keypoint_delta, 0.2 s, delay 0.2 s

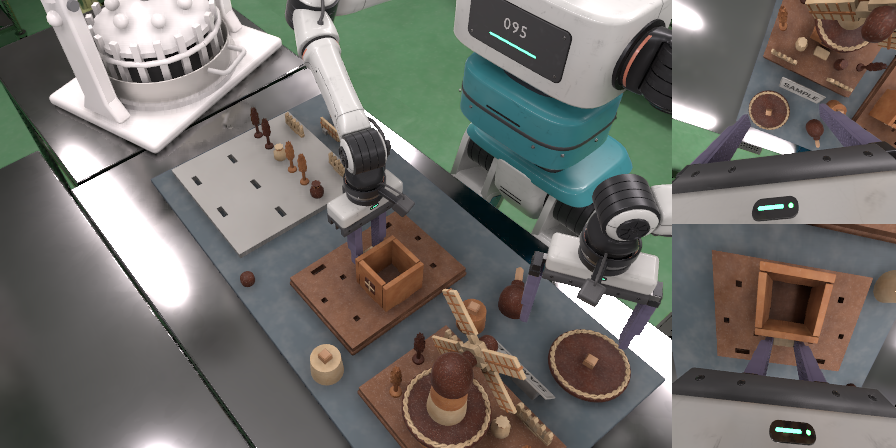R 3 931 706, 0 100 0, -80 0 -60, 37. L 300 816 475, 1 100 0, -93 1 36, 128. Base. Camera 997, -5 77 64, 100 6 0

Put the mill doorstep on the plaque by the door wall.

R500512500496499498503500504 L500500500 B500500500
